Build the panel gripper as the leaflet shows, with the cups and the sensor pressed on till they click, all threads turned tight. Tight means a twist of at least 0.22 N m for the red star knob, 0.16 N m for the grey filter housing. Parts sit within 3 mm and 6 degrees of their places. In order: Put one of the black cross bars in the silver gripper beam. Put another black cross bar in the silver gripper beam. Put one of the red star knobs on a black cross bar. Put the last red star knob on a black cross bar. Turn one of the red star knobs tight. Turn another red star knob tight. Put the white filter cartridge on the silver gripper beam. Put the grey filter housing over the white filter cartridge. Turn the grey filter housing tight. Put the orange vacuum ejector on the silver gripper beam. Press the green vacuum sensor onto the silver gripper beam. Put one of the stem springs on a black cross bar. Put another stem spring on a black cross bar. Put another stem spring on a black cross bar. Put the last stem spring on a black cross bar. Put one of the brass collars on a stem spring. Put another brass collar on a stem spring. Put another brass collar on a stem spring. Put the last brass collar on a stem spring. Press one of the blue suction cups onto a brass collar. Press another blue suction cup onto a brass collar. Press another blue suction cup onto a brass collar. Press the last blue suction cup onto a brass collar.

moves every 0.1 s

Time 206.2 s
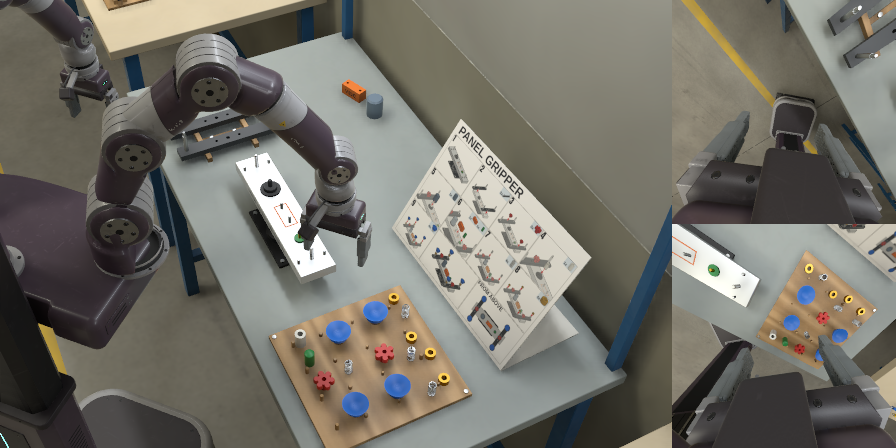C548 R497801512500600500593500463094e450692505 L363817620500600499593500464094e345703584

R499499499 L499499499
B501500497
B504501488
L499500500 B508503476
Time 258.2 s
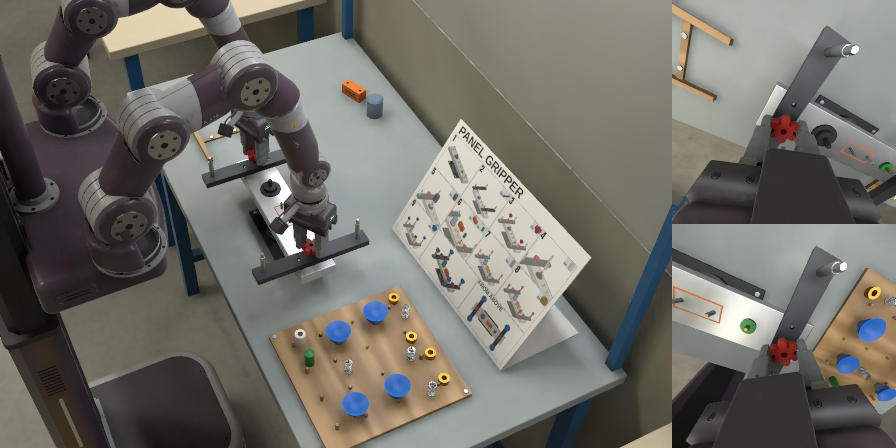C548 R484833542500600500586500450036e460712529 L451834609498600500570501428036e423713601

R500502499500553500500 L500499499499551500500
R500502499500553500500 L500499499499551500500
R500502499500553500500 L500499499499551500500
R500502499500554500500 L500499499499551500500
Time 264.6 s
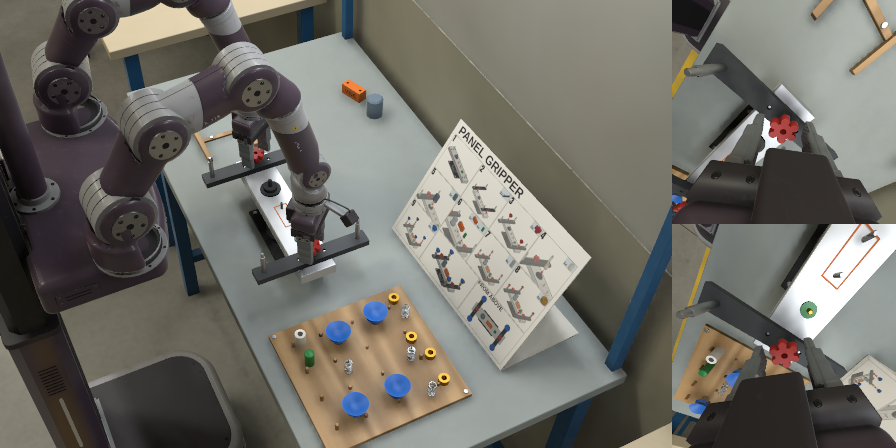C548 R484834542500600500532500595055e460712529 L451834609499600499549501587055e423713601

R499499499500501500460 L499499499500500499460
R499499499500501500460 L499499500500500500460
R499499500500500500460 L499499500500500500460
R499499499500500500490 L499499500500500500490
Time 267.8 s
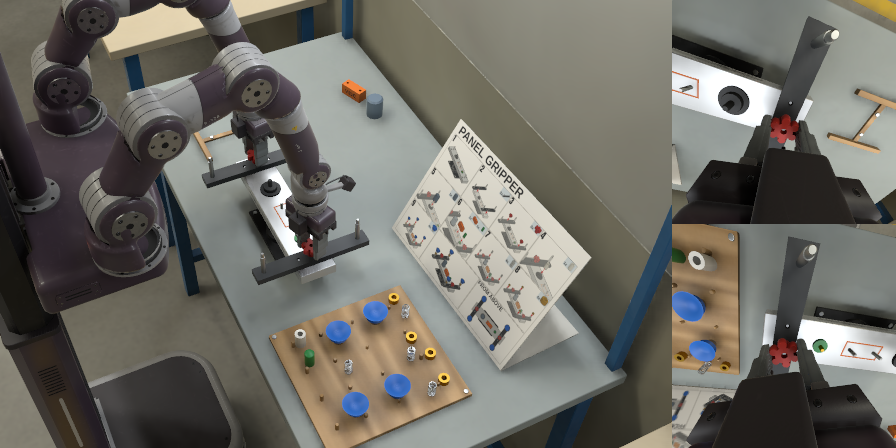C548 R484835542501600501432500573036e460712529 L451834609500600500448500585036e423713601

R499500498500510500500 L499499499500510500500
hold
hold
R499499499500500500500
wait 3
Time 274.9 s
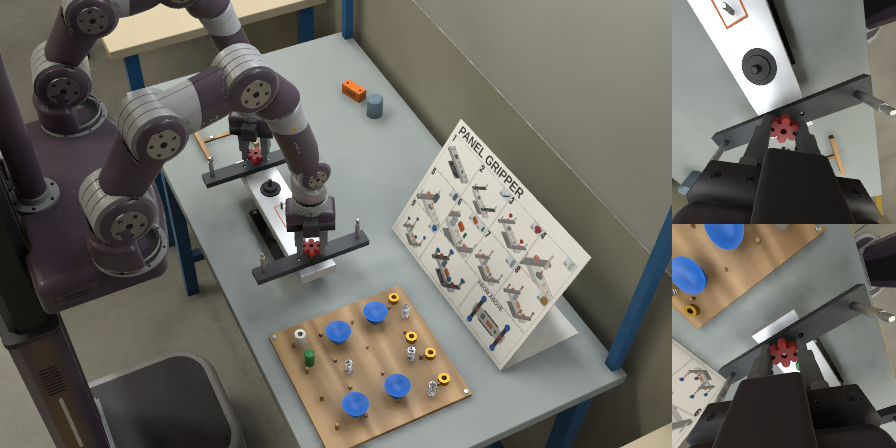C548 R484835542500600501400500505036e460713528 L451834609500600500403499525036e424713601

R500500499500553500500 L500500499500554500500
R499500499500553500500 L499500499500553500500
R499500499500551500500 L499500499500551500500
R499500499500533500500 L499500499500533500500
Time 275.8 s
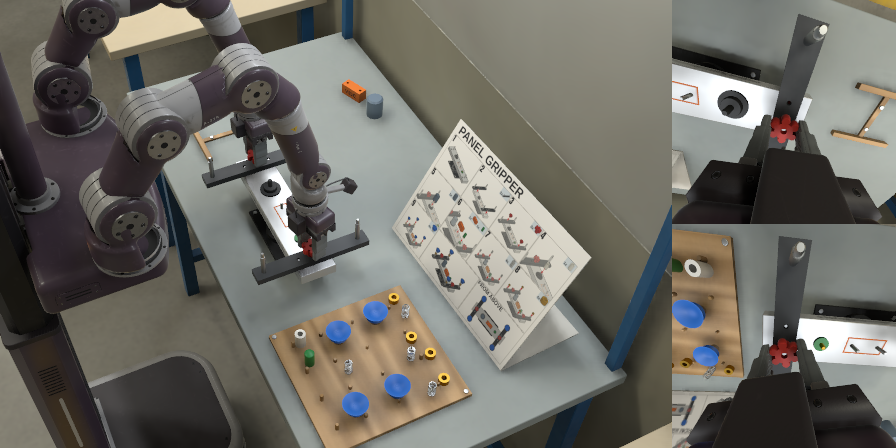C548 R484835542501600501434500575036e460713528 L451834609500600500451500587048e424713601

hold
hold
R499499500500497500500 L499499500500496500500
R499499500500489500500 L499499500500489500500
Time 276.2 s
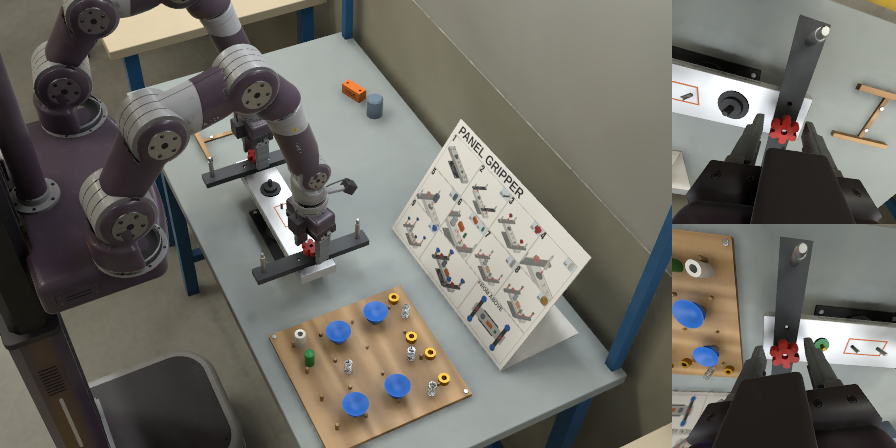C548 R484835542500600501433500574055e460713528 L451834609500600500449500586055e424713601

R499499500500477500500 L499499500500477500500
R499499500500462500500 L499499500500462500500
R499499500500452500500 L499499500500452500500
R500499500500449500500 L499499500500449500500
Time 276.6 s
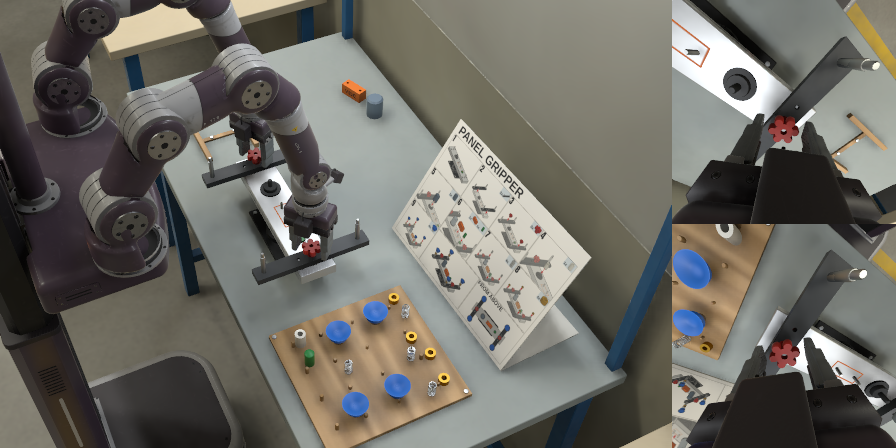C548 R484835542500600500405500530055e460713529 L451834609499600500413500549055e424713601

R500499499500449500500 L499499500500449500500
R499499499500448500500 L499499499500449500500
R499499500500448500500 L499499499500448500500
R499499500500448500500 L499500500500448501500
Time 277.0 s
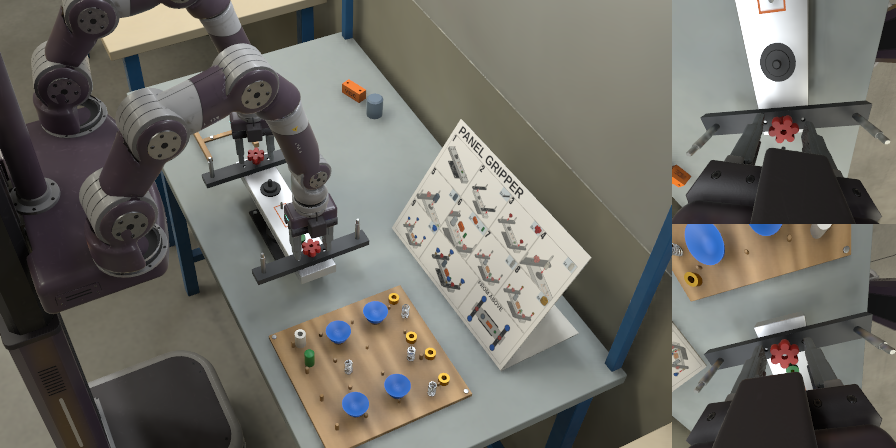C548 R484835542500600500411500454055e460713529 L451834609499600500404499473055e424713601

R499499500500449500500 L499500500500448501500
R499499500500449500500 L499499500500448500500
R499499499500448500500 L499499499500449500500
R499499499500448500500 L499499499500449500500
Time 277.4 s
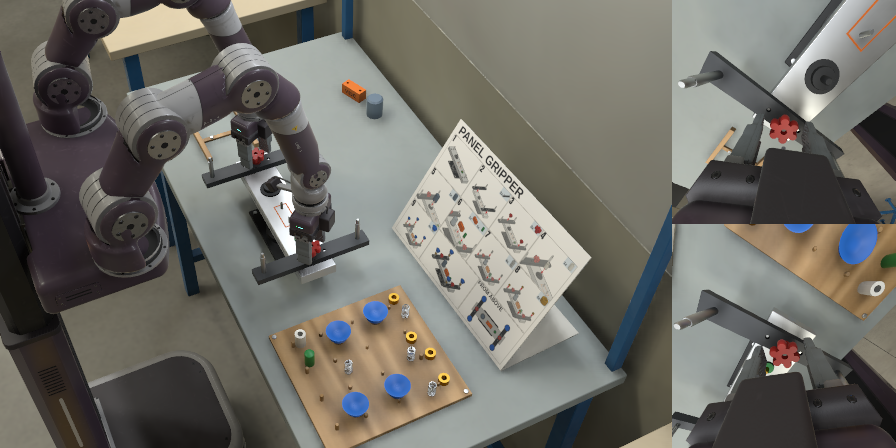C548 R484835542500600500469500405055e459713529 L451834609499600500451499413055e424713601

R499500500500449500500 L499499500500448500500
R499500500500448500500 L499499500500448500500
R499499500500448500500 L500500500500448500500
R499499499500449500500 L500500499500449500500
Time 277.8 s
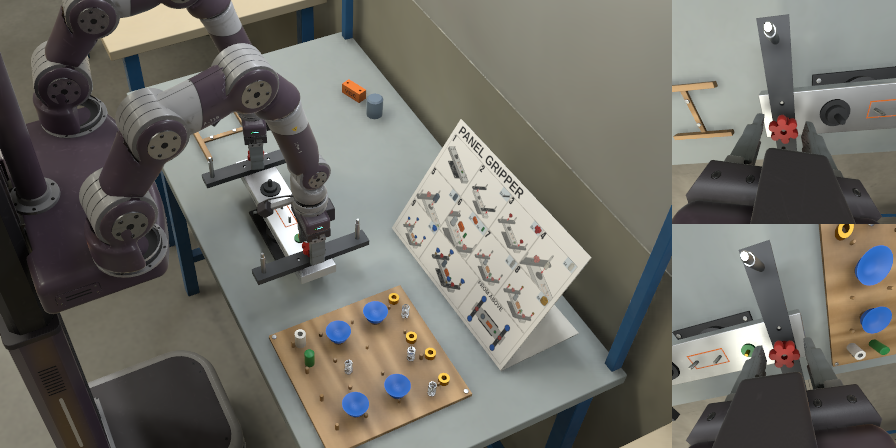C548 R484835542501600500546500411055e460713529 L451834609499600499527500404055e424713602

R499499499500449500500 L499499499500449500500
R499499500499448500500 L499499500500448500500
R499499500499448500500 L499499500500448500500
R499499500500448500500 L499499500500448500500
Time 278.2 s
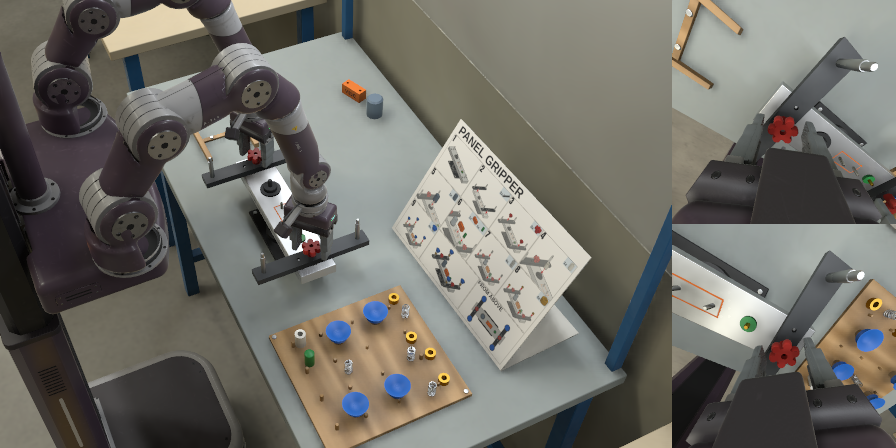C548 R484835542501600500595499469055e460713529 L451834609499600499587501450055e424713602

R499499500500448500500 L499499500500449500500
R500499499500449500500 L499499499500449500500
R499500499500449500500 L499499499500448500500
R499500500500448500500 L499499500500448500500
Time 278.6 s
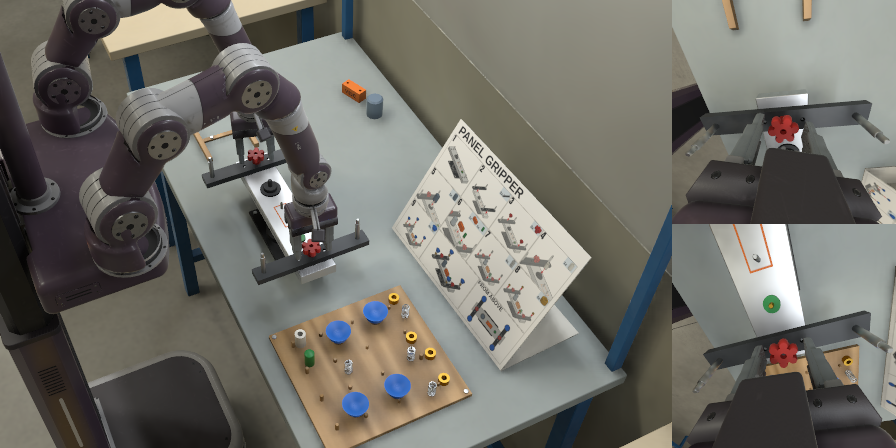C548 R484835542500600500589499545055e460713529 L451834609499600499597501526055e424713602

R499499500500448500500 L499500500500449500500
R499499500500448500500 L499500500500449500500
R499499499500458500500 L499499499501458500500
R499499499501479500500 L499499499501478500500
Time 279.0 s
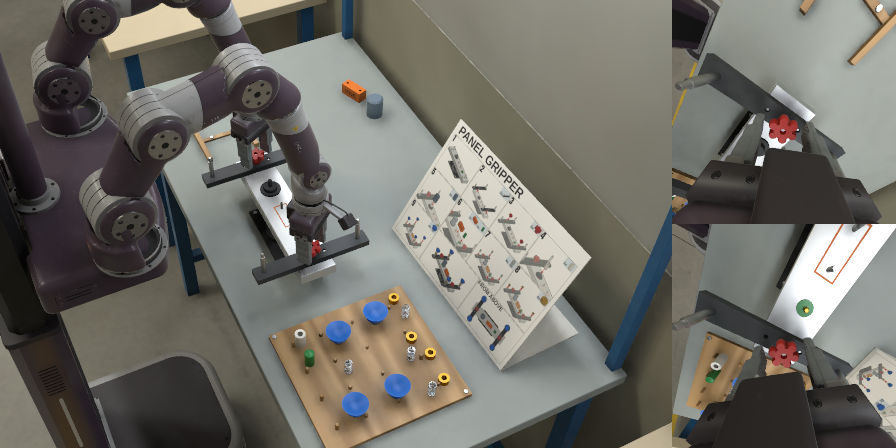C548 R484835542500600500542500591055e460713529 L451834609499600499560501580055e424713602

hold
hold
R499499500500500499460 L499499500500501500460
R499499500500500500460 L499499500500500500460
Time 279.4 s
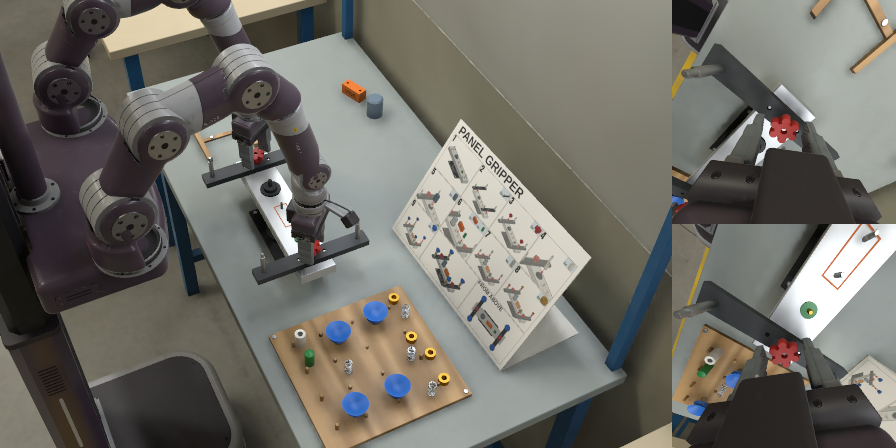C548 R484835542500600501532499595052e460713528 L451834609499600500550501586055e424713601

R499499500500500500463 L499499500500500500460
L499499500500500500490
R499499500500511500500 L499499500500510500490
R499500500500532500500 L499500500500531500490
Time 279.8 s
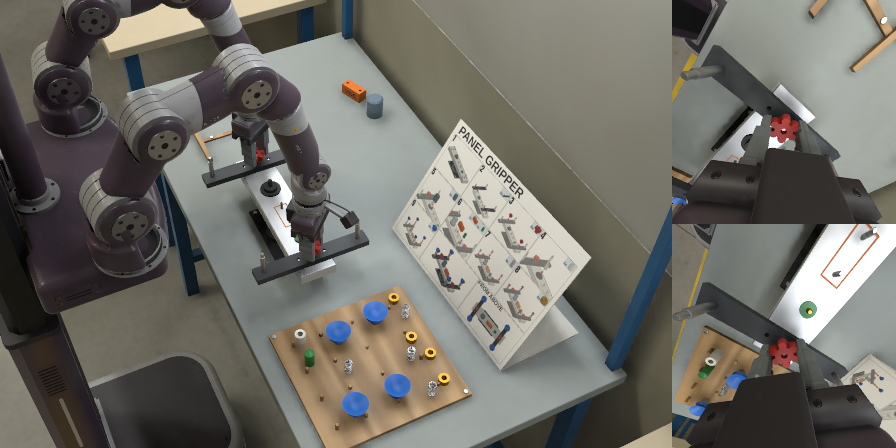C548 R484835542500600501533499594036e460713528 L451834609499600500552501585036e424713601

R499500500500547500500 L499500500499548500500
R499500500500552500500 L499500500499553500500
R499500500500553500500 L499500500499553500500
R499500500500553500500 L499500500499553500500
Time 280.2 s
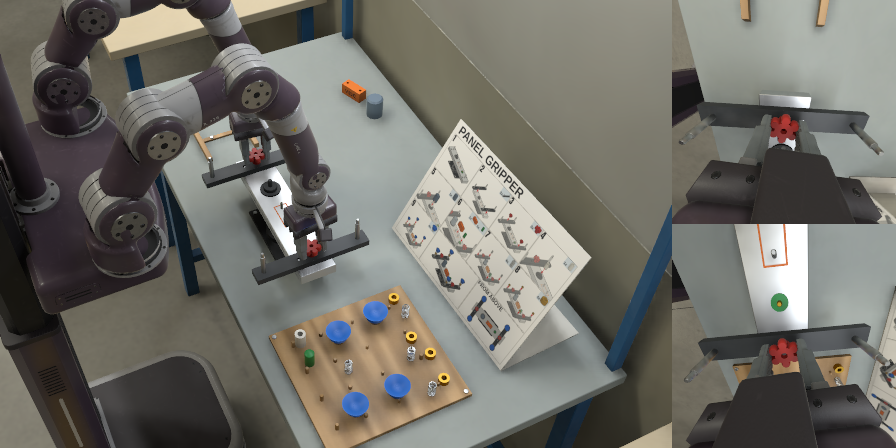C548 R484835542501600501591499542036e460713529 L451834609499600500597501523036e424713601

R499500500500553500500 L499500500499553500500
R500500500500554500500 L499500500499553500500
R500500500500554500500 L500500500500553500500
R500500500500553500500 L500500500500553500500
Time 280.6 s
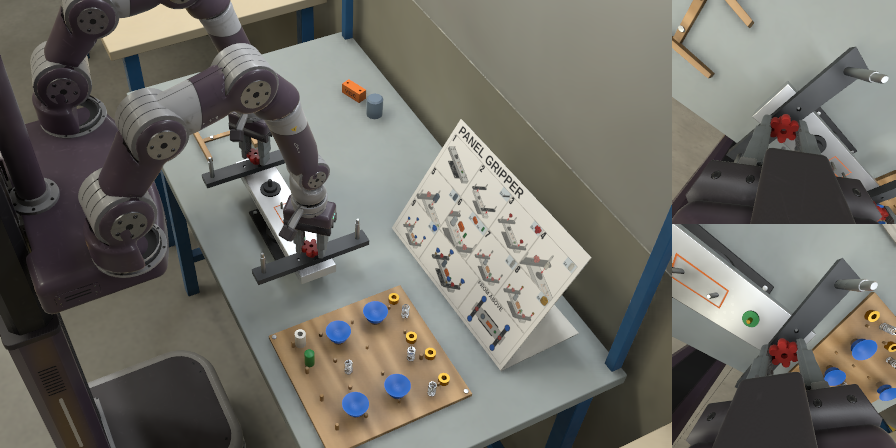C548 R484835542501600500593499463036e460713529 L450834609499600500584501445036e424713601

R500500500500553500500 L500500500500553500500
R500500500500553500500 L500500500500554500500
R500500500500553500500 L500500500500554500500
R500500500500553500500 L500500500500553500500
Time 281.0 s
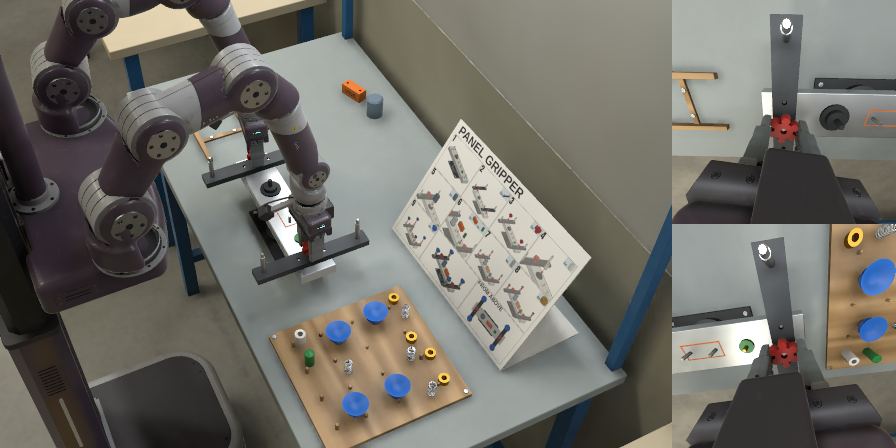C548 R484835542501600500547499412036e460713529 L450834609499600500528500404036e424714601

R501500500500553500500 L500500500500553500500
R501500500500554500500 L500500500500553500500
R501500500500554500500 L500500500500553500500
R501500499500553500500 L500500499500554500500
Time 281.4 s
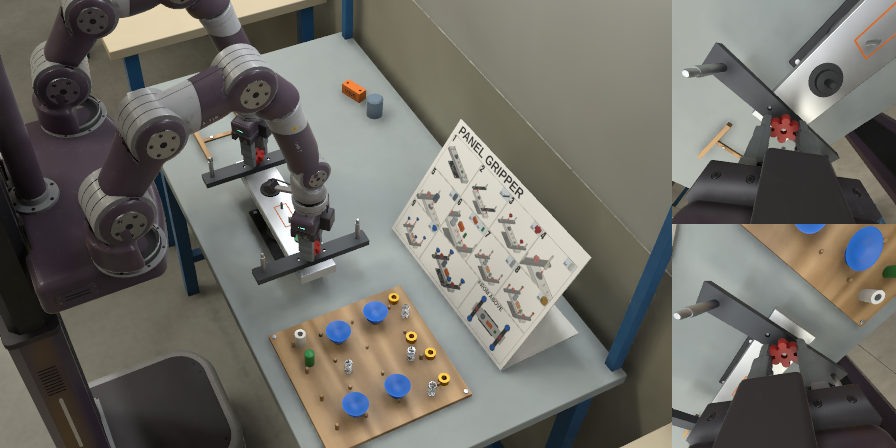C548 R484835542500600500459500409036e460713529 L450835609499600500442499418036e424714601

R500500499500553500500 L500500499500554500500
R500500499500553499500 L500500499500553500500
R500500499500553499500 L500500499500553500500
R500500499500554499500 L500500499500553500500
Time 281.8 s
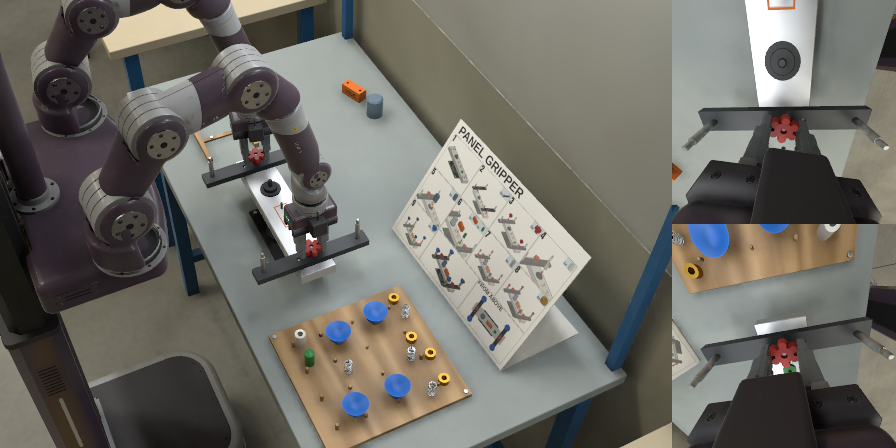C548 R484835542500600500406500466036e460713529 L451835609499600500401499486036e424713601

R500500499500553500500 L500500499500553500500
R500500499500553500500 L500500499500554500500
R500500499500553499500 L499500499500554500500
R499500499500553499500 L499500499500553500500
